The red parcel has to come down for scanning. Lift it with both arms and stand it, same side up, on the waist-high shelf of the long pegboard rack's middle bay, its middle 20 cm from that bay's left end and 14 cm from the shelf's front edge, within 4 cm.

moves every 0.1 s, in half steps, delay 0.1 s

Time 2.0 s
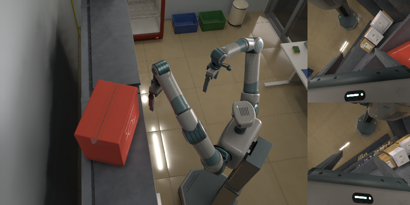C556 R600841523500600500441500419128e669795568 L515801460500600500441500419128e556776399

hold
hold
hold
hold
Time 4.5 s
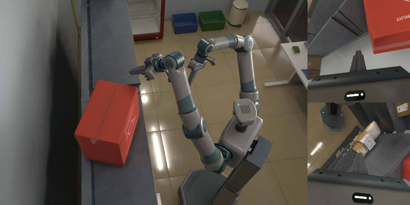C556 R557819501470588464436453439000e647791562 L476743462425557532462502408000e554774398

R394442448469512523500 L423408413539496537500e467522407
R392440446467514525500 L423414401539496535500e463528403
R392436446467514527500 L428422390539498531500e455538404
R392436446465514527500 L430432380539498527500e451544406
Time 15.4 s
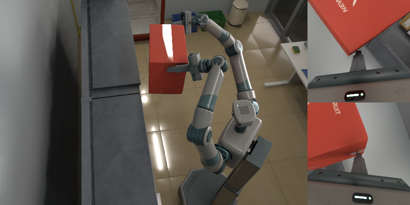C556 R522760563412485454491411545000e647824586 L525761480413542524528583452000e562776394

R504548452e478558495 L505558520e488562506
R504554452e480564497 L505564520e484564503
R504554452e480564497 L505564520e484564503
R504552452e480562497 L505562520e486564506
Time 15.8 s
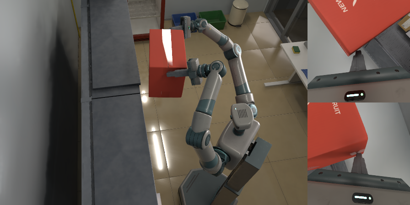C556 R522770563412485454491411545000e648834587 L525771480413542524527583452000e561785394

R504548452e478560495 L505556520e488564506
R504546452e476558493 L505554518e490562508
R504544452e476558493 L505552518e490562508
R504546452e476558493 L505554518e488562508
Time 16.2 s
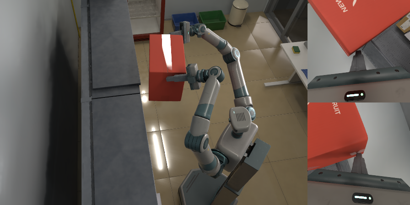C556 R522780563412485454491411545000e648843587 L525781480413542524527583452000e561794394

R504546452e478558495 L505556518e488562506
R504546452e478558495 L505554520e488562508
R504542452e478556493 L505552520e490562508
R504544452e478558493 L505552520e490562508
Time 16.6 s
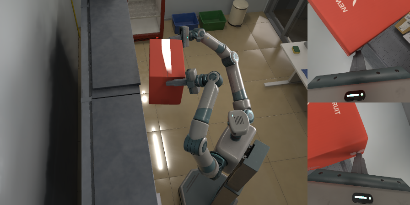C556 R522789563412485454491411545000e648852587 L525790480413542524527583452000e561803394

R504544452e476558493 L505552520e490562508
R504544452e476558493 L505552518e490562508
R504546452e478560495 L505556520e488562506
R504542452e476556493 L503552520e490562508
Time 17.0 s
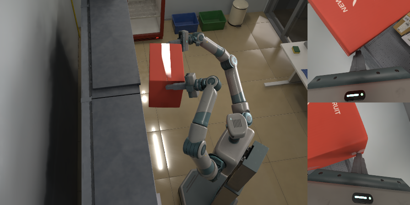C556 R523797563412485454491411545000e648861587 L525798480413542524527583452000e561812394

R504546452e478558493 L503554520e490562506
R504544452e478558493 L503552520e490562508
R504546452e478558493 L505552520e490562508
R504544452e476556493 L505552520e490562508
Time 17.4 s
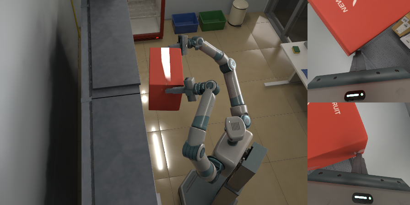C556 R523806563412485454491411545000e648870587 L525807480413542524527583452000e561821394

R504546452e478558493 L505556520e488562506
R504546452e478558493 L505554520e488562506
R502544452e476556493 L505554520e490562506
R502542452e476556493 L505550520e490562508
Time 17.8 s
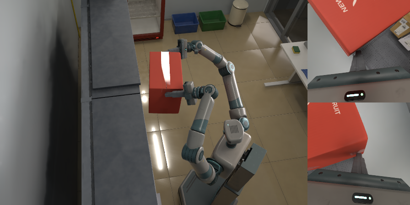C556 R523815563412485454491411545000e648879587 L525816480413542524527583452000e561830394

R502544452e476556493 L505552520e490562506
R504542452e478556493 L505552520e490562508
R504544452e478558493 L505554520e490562506
R504544452e478558493 L505554520e490562506
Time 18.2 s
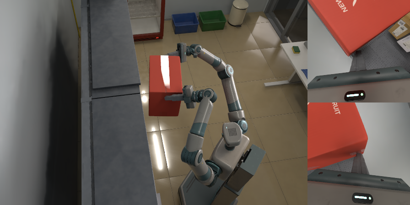C556 R522824563412485454491411545000e648887587 L525825480413542524527583452000e561839394

R504546452e478558495 L505554520e490562506
R504546452e478558495 L505552520e490562506
R504544452e478556493 L505552520e490562508
R504544452e478558493 L505552520e490562508
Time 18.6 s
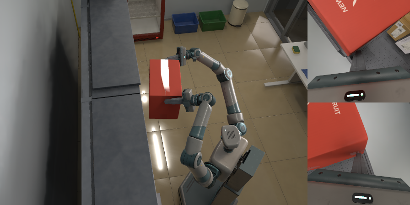C556 R523833563412485454491411545000e648896587 L525834480413542524527583452000e561847394

R504546452e478558493 L505556520e488564506
R504546452e478560495 L503556520e488564506
R504546454e478560495 L503556520e488564506
R502544454e476558493 L503554520e490562508
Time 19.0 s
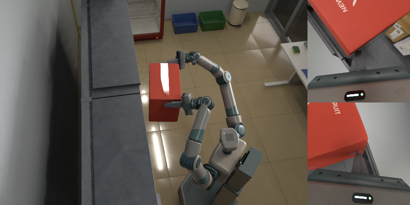C556 R523842563412485454491411545000e648906587 L525843480413542524527583452000e561857394

R502544454e476556493 L505552520e490562508
R502540454e476554491 L505548520e492560508
R504534454e476550489 L505542520e496560510
R504526454e474542489 L505534520e496552510
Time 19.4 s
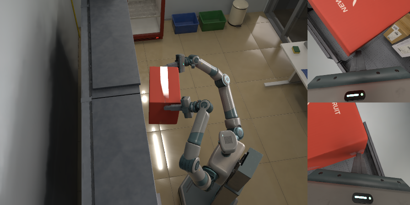C556 R522850563412485454491411545000e647914587 L525852480413542524527583452000e561865394

R504516452e476534489 L505524520e494542510
R504506452e478522493 L505516520e492528508
Re478512493
R504492452502490502500
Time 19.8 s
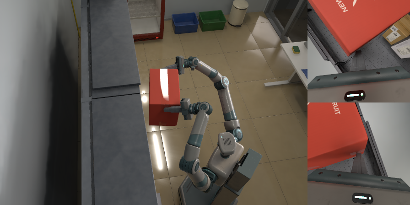C556 R523854563412485454491411545000e647918586 L525855480413542524527583452000e562870395

hold
hold
R500490454 L501498522
R487502460 L491510526504508502500
R469518465502492500500 L477526533504504502500
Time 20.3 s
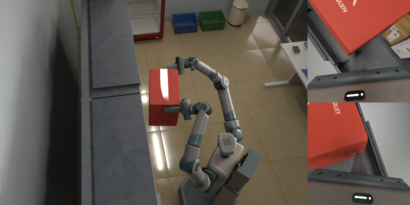C556 R522855563412485454491411545000e647919586 L525856480412542524527583452000e562871395

R449538472502494500500 L461548541504502502500
R431556480 L448566546504500502500
R419572481500494500500 L438582548504498502500
R413586481502496498500 L430594548506498502500
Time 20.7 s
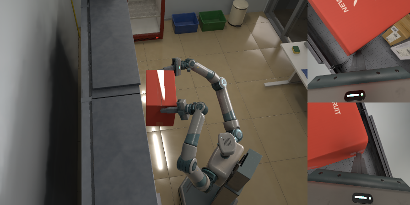C556 R513864566411486456492411545000e641923587 L517865484411542519530584454000e556873397

R409596479502496498500 L426604546506498502500
R409600477502496498500 L425610544506498502500
R409606475502496498500 L427614540504498500500e433536518
R411608473502496500500 L427616540506498500500
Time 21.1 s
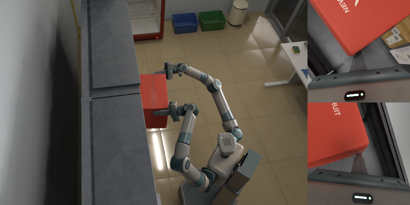C556 R499880570410487459492411545000e633932588 L505881488410542514532584456000e547878399

R413610471502496500500 L429618538506498500500
R417612469500496500500e428566490 L431620536506500500500
R417614467500496498500e428566486 L431622534506500500500
R419614465500496498500 L431622530504500500500
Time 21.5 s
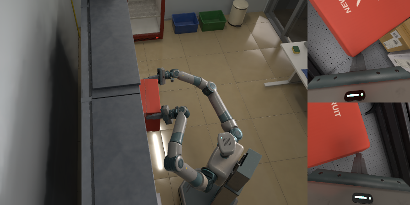C556 R485899573408488463494411544000e625942588 L493900490410542509535584459000e538883401

R421616463502496498500 L433622528504502502500
R421616461502496498500 L433624528506502502500
R423618461500496498500 L435624526506502500500e437558524
R423618459500496498500 L435624526506502500500e441560524
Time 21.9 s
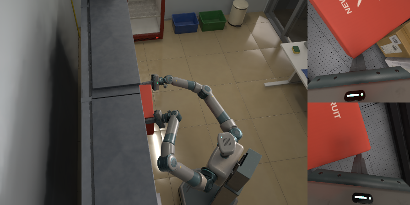C556 R472919574406490467494410544000e616953586 L482920492409542505537584461000e529891404

R425620460500496498500 L435624524506502500500e443560526
R427620458500496498500 L435624522506502502500
R427620456500496500500 L435624522506502502500
R429620456500498500500 L437624520506502502500
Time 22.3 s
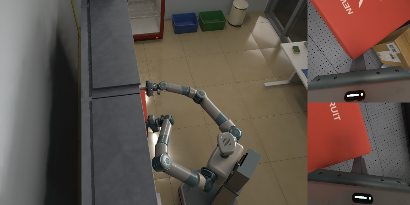C556 R461939575405491470495410544000e607965582 L471941492409542501539585464000e521899407

R431620456500498500500 L439622520
R435616454500498498500 L443616518506504502500
R443604454500496498500 L447606518506504502500
R452592452500496500500 L455594517506504500500e463560523
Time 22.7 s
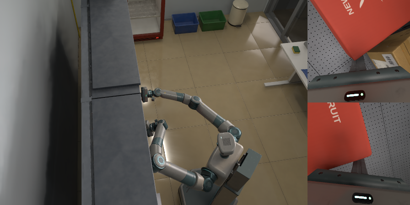C556 R450958574403492475496410544000e598977574 L461960492409542499540585465000e513910411

R459578455500494500500 L463580517504504500500
R468566453500494500500 L469568517
R476552453 L477556517504504502500
R481544455500492502500 L481546517
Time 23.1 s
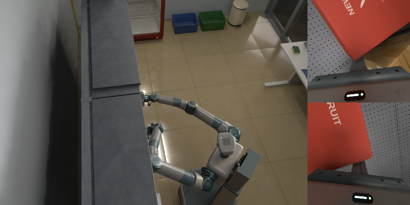C556 R443972574403493478496410543000e592985567 L455974491410543498541585466000e509917412

R487534456 L487540520
R491526456498492502500 L491532520
R495520458 L497526520
R499512458 L501518520
